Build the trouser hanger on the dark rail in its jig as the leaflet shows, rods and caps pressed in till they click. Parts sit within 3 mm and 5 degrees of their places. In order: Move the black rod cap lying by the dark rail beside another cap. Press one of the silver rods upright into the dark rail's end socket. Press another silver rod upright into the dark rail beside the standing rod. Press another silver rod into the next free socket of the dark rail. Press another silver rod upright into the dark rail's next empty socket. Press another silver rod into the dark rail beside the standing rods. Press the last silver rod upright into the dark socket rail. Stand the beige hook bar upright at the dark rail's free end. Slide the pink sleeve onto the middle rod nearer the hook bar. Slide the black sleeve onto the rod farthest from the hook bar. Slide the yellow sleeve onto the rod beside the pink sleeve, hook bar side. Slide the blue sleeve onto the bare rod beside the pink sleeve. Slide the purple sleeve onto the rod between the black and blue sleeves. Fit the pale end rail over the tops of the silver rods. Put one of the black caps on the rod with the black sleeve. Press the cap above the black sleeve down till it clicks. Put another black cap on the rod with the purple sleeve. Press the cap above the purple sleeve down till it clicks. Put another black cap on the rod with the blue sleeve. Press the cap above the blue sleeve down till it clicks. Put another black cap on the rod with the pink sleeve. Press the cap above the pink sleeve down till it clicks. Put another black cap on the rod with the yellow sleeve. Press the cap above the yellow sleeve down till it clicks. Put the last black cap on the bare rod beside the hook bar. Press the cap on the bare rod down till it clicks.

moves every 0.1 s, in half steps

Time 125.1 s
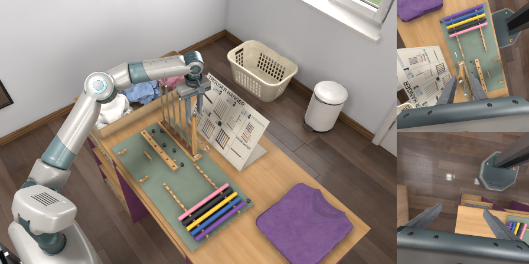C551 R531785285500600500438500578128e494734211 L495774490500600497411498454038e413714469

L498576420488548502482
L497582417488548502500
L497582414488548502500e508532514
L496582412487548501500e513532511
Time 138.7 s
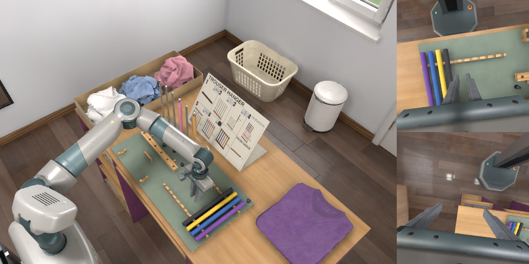C551 R531785285500600500438500578128e494734211 L496842428486598490437499578021e430752473

L521522415474500531500e576558439
L516534436481500523500e562556447
L506532462487500514500
L502518483
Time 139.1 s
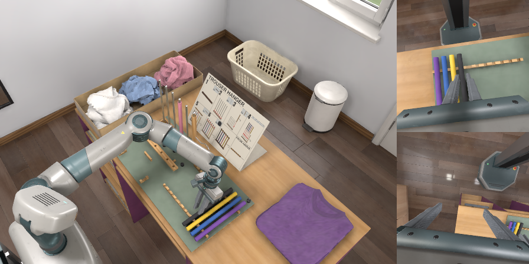C551 R531785285500600500438500578128e494734211 L499847417473594479437500578021e441760464

hold
hold
hold
hold
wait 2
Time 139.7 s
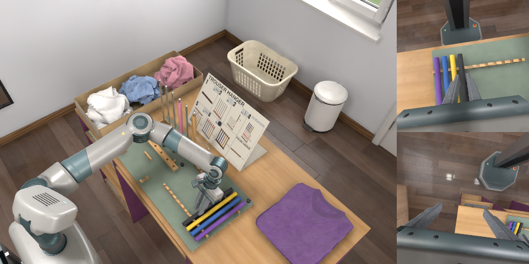C551 R531785285500600500438500578128e494734211 L499847417473594478437500578021e441761463

hold
L497498502
hold
hold
L498498501
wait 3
L497508499
L496518498
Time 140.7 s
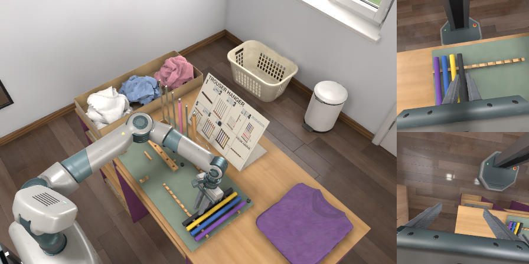C551 R531785285500600500438500578128e494734211 L500847417473594478437500578021e441761463

L495524498
L496526500
L497524502
L498522501
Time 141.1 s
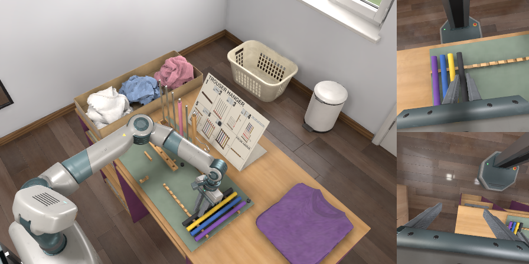C551 R531785285500600500438500578128e494734211 L499852417473594478437500578021e442764463

L498516501
hold
hold
hold
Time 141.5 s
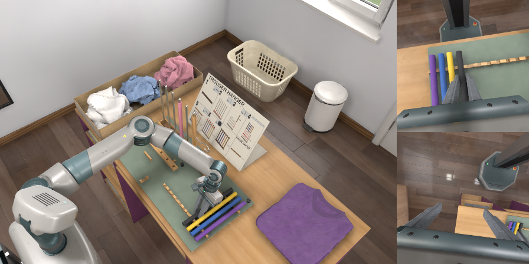C551 R531785285500600500438500578128e494734211 L499854417473594478437500578021e442766463

L497498499502500499493
hold
hold
L497498502500500500500
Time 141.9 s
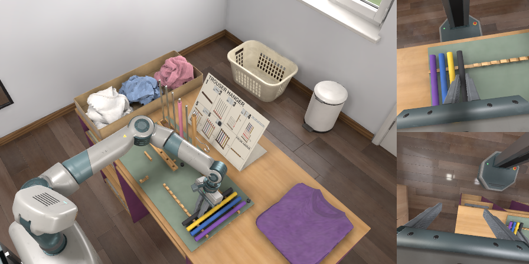C551 R531785285500600500438500578128e494734211 L499854417473594479437500578017e442766463

hold
L497498502499500498497
hold
L497498502500500500500
hold
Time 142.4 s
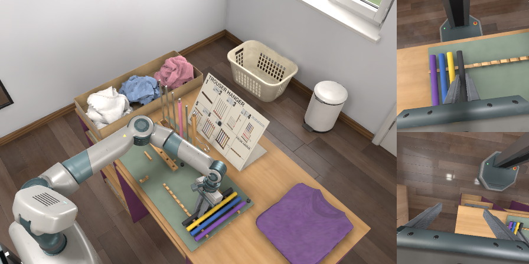C551 R531785285500600500438500578128e494734211 L499854417473594478437500578017e441766463

hold
hold
hold
L495470507502500499500
L489442518504500495500
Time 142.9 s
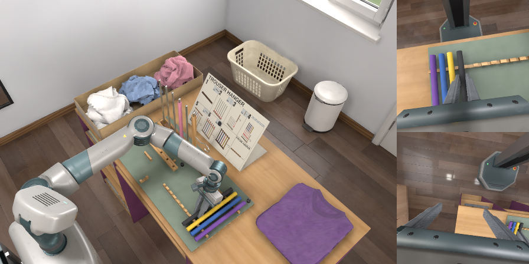C551 R531785285500600500438500578128e494734211 L499853417473594478437500578017e442765463

L480416541509500488500e463426532
L469406563514500480500e439416551
L461406584518500476500e417410561
L456408596522500474500e406414560
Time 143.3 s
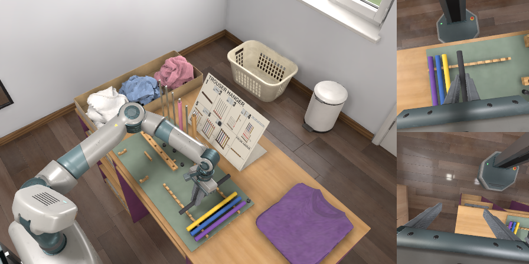C551 R531785285500600500438500578128e494734211 L495839426482597485437500578017e432752471

L453412600522500474500e399422557
L454412602524500473500e393424551
L454412602523500471500
L456410601523500471500
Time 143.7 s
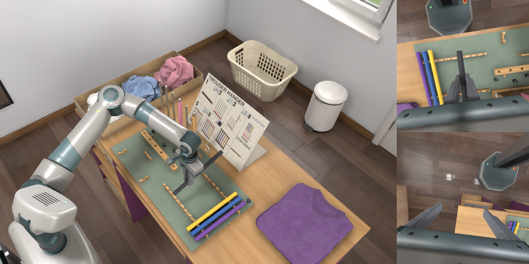C551 R531785286500600500438500578128e494734211 L488824443499600499437500578017e414739481

L453410600523500471500
L454410602524500473500
L454410602524500473500e382460528
L455410604524500473500e382468523
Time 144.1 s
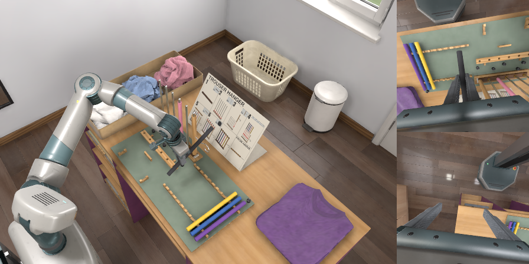C551 R531785286500600500438500578128e494734211 L481809460515598512437500578017e393731487

L456412605523500471500e380476520
L459412606523500471500
L460414608524500470500
L459414611524500470500
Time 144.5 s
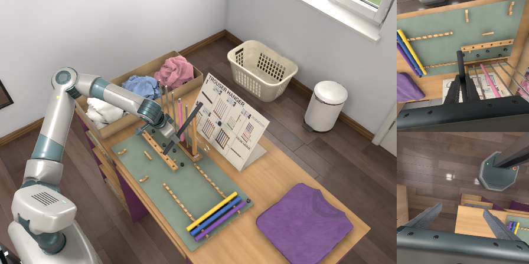C551 R531785286500600500438500578128e494734211 L474795478531592524438501578017e373728490

L460416612524500470500
L461416614524498470500e393522506
L464416615524498470500e400524502
L465418616524498470500e403528500
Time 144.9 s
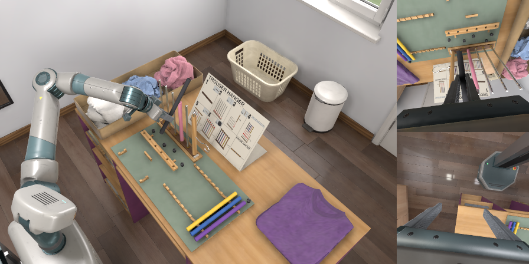C551 R531785286500600500438500578128e494734211 L469783495545582535438501578017e354732491

L466418618526500469500e409536498
L466420618526500469500e416540497
L469422619526500469500e424540495
L469420619525500467500e432538493
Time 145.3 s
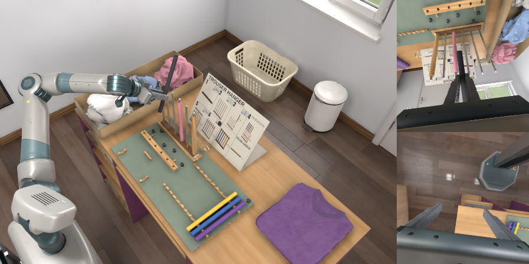C551 R531784286500600500438500578128e494734211 L463768517559566547438500578017e339738490

L469422619525500467500
L467422620523498468500
L468424617524498470500
L470432609523498471500
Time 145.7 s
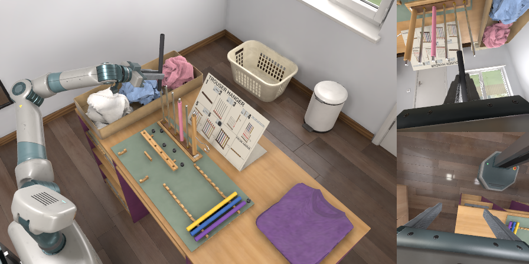C551 R531784286500600500438500578128e494734211 L458755537569547555438501578017e329744489

L476464580518500478500
L485498550513500486500
L491512521
L495510507
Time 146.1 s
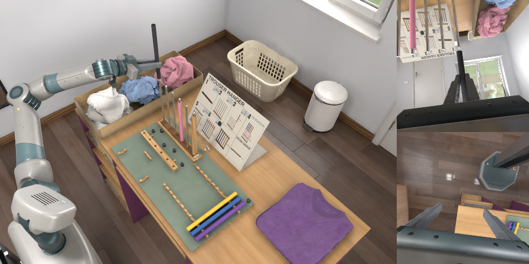C551 R531784286500600500438500578128e494734211 L455752548573535558438500578017e325749489

hold
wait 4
L499498498
hold
L500498496
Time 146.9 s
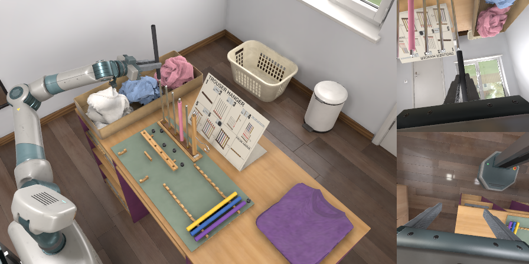C551 R531784286500600500438500578128e494734211 L455753549573535558438500578017e325749489

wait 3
L499498498
hold
hold
L497502499
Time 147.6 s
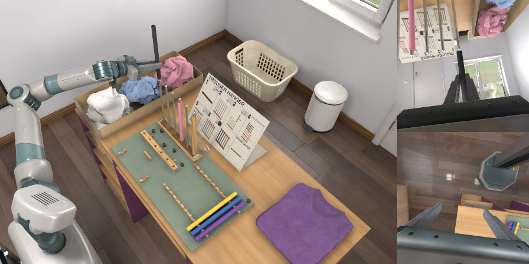C551 R531784286500600500438500578128e494734211 L455753548573535558438500578017e325749489

L497508499
L497520499
L497532499
L497550499e493512499
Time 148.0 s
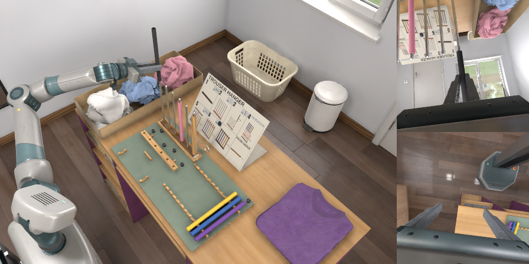C551 R531784286500600500438500578128e494734211 L455757548573535558438500578017e325750489

L497568499e493514499
L498592497499500498500
L498612497
L498626497
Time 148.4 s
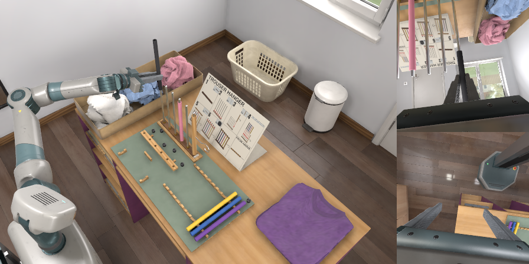C551 R531784286500600500438500578128e494734211 L455773548573535558438501578017e323754489

L497630499
L497632499
L498632497
L498632497e513534506
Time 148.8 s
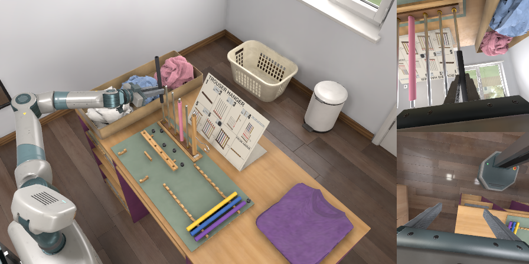C551 R531784286500600500438500578128e494734211 L455795548573535558438501578017e323762489

L498630497
L499630498
L499628498
L499612498
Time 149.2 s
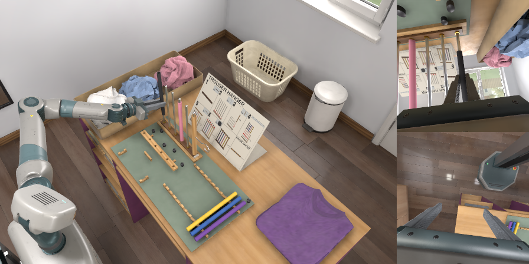C551 R531784286500600500438500578128e494734211 L455817548573535558438501578017e325768490

L497592499
L496568498
L496548498
L498526497
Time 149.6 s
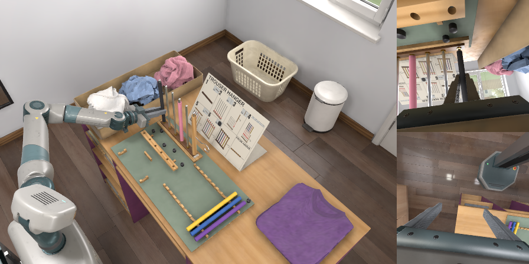C551 R531784286500600500438500578128e494734211 L455829548574535558438501578017e328774491

L499512498
hold
hold
hold
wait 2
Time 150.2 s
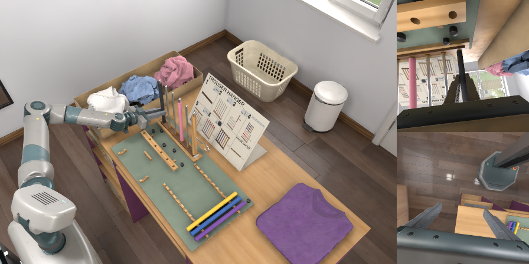C551 R531784286500600500438500578128e494734211 L455830548573535558438501578017e328775491

L499498498500500500510
L499498498500500500509
hold
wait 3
L483494487
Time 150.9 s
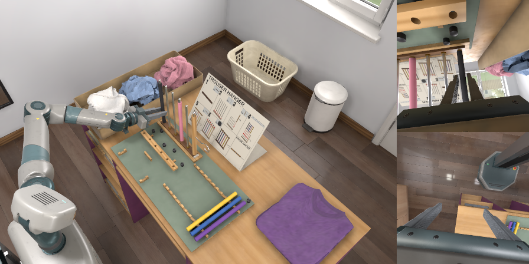C551 R531784286500600500438500578128e494734211 L455830548573535558438501578026e328775491

L467494470e469490490
L453494442496500505500e457482485
L456496415493500511500
L489502391486500520500
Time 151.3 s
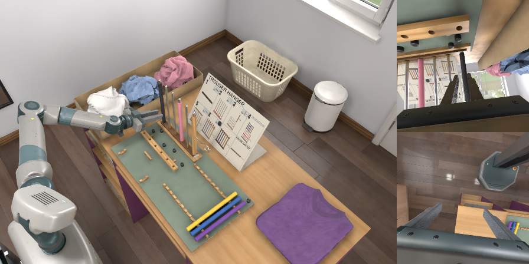C551 R531784286500600500438500578128e494734211 L449829540572538558437501578026e322773489

L525510378479500528500
L551518372473500534500
L561520369471502537495e600468535
Re501498502 L560520367471502537500e618462534
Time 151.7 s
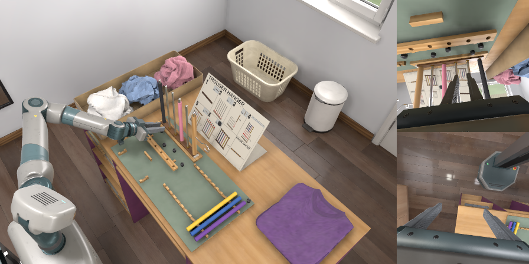C551 R531785286500600500438500578128e494734211 L455832520564556552437501578021e330769492

L557518366471502537500e630456530
L556516367471500537500e638456525
L557514369471500537500e650460516
L557514369472500536500e658460507
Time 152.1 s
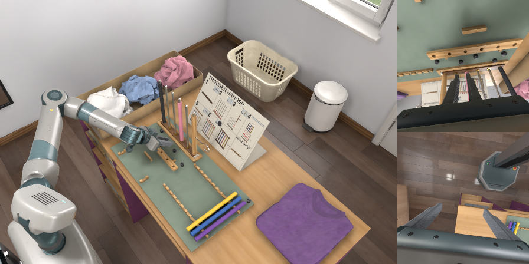C551 R531784286500600500437500578128e494734211 L465835498551576540437501578021e353762497

L557514369472500536500e658462498
L556514367472500536500e659464488
L556514367471500537500e656470478
L556510367470500536500e652474469
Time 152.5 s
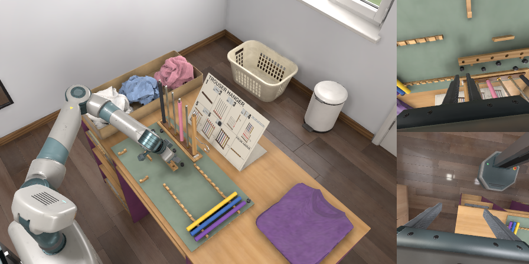C551 R531785286500600500438500578128e494734211 L475838476533591527437500578021e379756496

L554510368470500536500
L553508366471500535500
L553508366471502535500
L553508366471502535500
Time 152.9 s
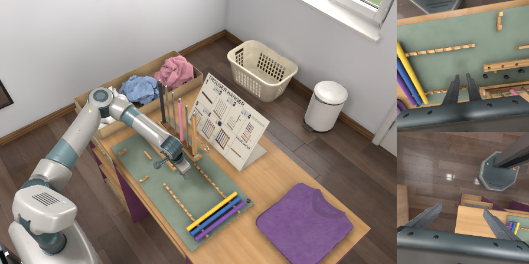C551 R531785285500600500438500578128e494734211 L484839457515598513437500578021e404754488

L554508368470500536500e639516428
L556506367471500535500e633524422
L556506367471500535500e630530413
Re501494502 L554508368471500535500
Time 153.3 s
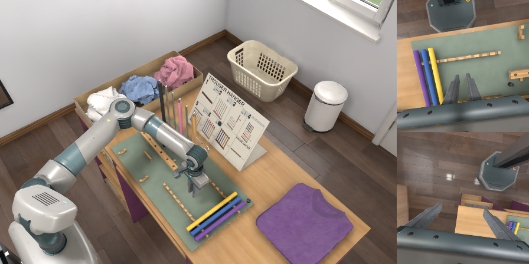C551 R531785285500600500438500578128e494734211 L495841432492599494437500578021e426758476

L551512375473500534500
L542522396476500527500
L529534421483500519500
L515530457490500510500
